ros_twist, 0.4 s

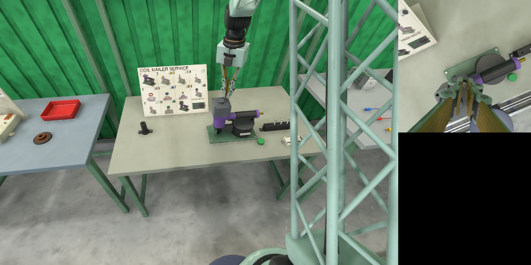R 816 -45 268, 0 -1 -100, -55 -84 0, 7. Camera 59 200 815, 67 -9 -73, -13 -99 0

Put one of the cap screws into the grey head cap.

twist: {linear: {x: 0.000, y: 0.000, z: -0.008}, angular: {x: 0.00, y: 0.00, z: 0.00}}
gripper: {position: 0.000}
